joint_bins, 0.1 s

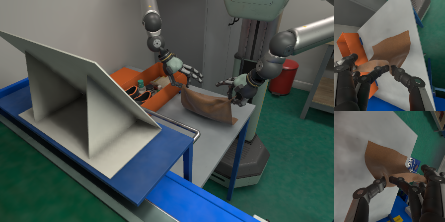R joints 86 39 -104 88 -57 26 27, 522 -108 166, -21 50 -84, -37 76 54, 0, tips 0 -11 144, 23 77 145, 0 5 144, -23 78 145. L joints 80 41 -93 87 -65 23 23, 522 115 175, -21 -52 -83, 36 75 -56, 0, tips 0 9 144, 23 -77 145, 0 -6 145, -23 -77 146. Torso joints 886. Base. Camera 1274 372 711, -62 -49 -61, -59 80 -5

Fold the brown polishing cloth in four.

127 124 127 120 129 130 124 0 128 128 128 128 128 128 128 128 128 128 128 128 127 124 126 120 129 130 123 0 128 128 128 128 128 128 128 128 128 128 128 128 128 128 128 128
